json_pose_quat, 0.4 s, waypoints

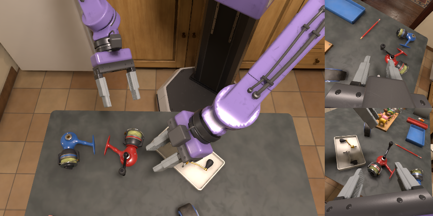R 560 6 140, 50 66 -56, 87 -37 33, 72. L 633 177 154, 58 -43 -69, -55 -83 5, 40. Camera 778 302 713, -39 -30 -87, -60 80 0
{"right": {"position": [0.560, 0.006, 0.140], "rotation": [0.119, -0.694, -0.547, -0.453], "gripper": 0.072}, "left": {"position": [0.633, 0.177, 0.154], "rotation": [0.135, 0.883, -0.256, 0.371], "gripper": 0.040}}

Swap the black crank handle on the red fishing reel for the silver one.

{"right": {"position": [0.561, 0.029, 0.089], "rotation": [0.133, -0.782, -0.326, -0.514]}, "left": {"position": [0.666, 0.142, 0.104], "rotation": [0.159, 0.833, -0.299, 0.437]}}
